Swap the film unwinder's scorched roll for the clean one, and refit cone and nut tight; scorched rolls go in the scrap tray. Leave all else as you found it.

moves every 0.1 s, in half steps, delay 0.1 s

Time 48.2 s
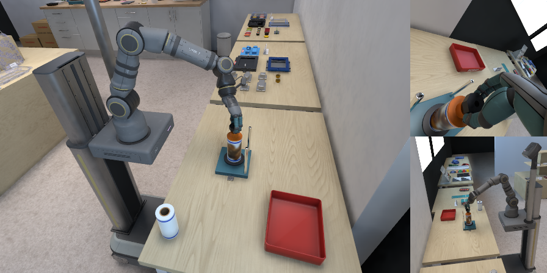C538 R522627427500600500523500403035t512515605i518562606m504563606e440552452

R500500500500492500500t502523493i500488496m500495497
R500500500500468500500t503532489i499482494m500492496
R500500500500440500500m500491497
R501498498500412500500t503532489i499479494m501488497
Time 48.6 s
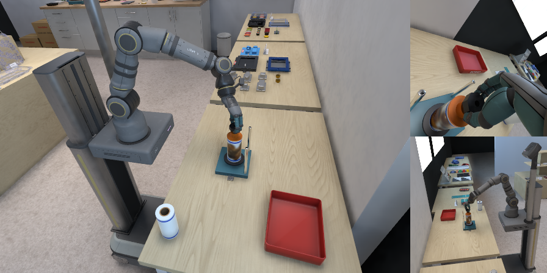C538 R522628427500600500533500406033t513517604i517562605m503563605e439552452

R500498500500396500500
R500498500502396501500
R500500500500406500500
R498500499500416500500
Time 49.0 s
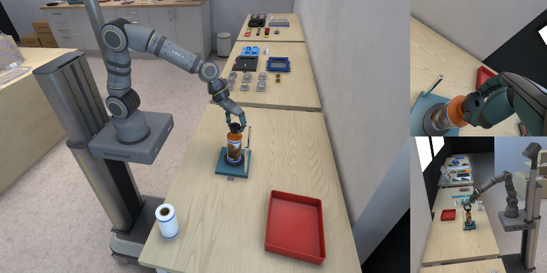C538 R522628427499600500580501440033t513517604i517562605m503563605e430549452

R498500499500422500500
R498500499500422500500
R498500499500420500500
R500500500500408500500
